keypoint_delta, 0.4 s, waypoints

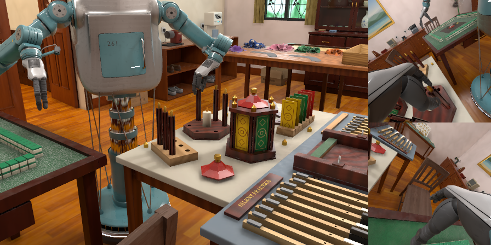R -464 314 1079, 0 100 0, 37 0 -93, 96, tips 15 -12 123, 21 106 124, 4 106 125. L 59 376 1434, -17 98 12, 57 0 82, 21, tips 15 -22 124, 15 -73 125, 6 -43 72. Base. Camera 544, 0 34 94, 100 1 0

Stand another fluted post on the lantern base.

L491441484502501507494500493t500505500i500495500m500500502 B500500500
